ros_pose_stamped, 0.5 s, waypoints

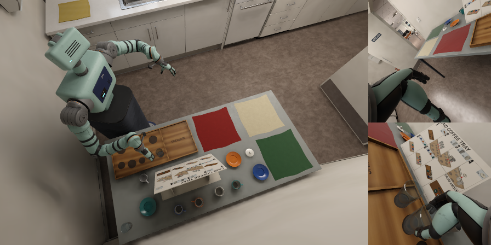R 387 -317 923, -1 0 -100, 80 -59 0, 43, tips 13 8 104, 18 63 105, 3 62 105. L 397 287 1053, 0 0 -100, -100 0 0, 81, tips 13 10 103, 18 -89 104, 3 -89 105. Base. Camera 681 -514 2066, -8 39 -92, 98 17 -2
right_pose: {position: {x: 0.3873, y: -0.3169, z: 0.9226}, orientation: {x: 0.893, y: 0.450, z: -0.003, w: 0.001}}
right_gripper: {position: 0.0425}
right_thumb: {thumb_x: 0.0131, thumb_y: 0.0075, thumb_z: 0.1044}
right_index: {index_x: 0.0175, index_y: 0.0631, index_z: 0.1054}
right_middle: {middle_x: 0.0030, middle_y: 0.0622, middle_z: 0.1053}
left_pose: {position: {x: 0.3967, y: 0.2872, z: 1.0530}, orientation: {x: 0.707, y: -0.707, z: -0.001, w: 0.001}}
left_gripper: {position: 0.0806}
left_thumb: {thumb_x: 0.0127, thumb_y: 0.0103, thumb_z: 0.1033}
left_index: {index_x: 0.0178, index_y: -0.0890, index_z: 0.1043}
left_middle: {middle_x: 0.0034, middle_y: -0.0895, middle_z: 0.1053}
base: {forward: 0.0000, left: 0.0000, turn_left: 0.000}

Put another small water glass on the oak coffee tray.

right_pose: {position: {x: 0.3869, y: -0.3170, z: 0.9155}, orientation: {x: 0.893, y: 0.450, z: -0.004, w: 0.000}}
right_gripper: {position: 0.0277}
right_thumb: {thumb_x: 0.0132, thumb_y: 0.0234, thumb_z: 0.1025}
right_index: {index_x: 0.0177, index_y: 0.0542, index_z: 0.1043}
right_middle: {middle_x: 0.0031, middle_y: 0.0565, middle_z: 0.1044}
left_pose: {position: {x: 0.3967, y: 0.2874, z: 1.0530}, orientation: {x: 0.707, y: -0.707, z: -0.001, w: 0.000}}
base: {forward: 0.0000, left: -0.0001, turn_left: 0.000}
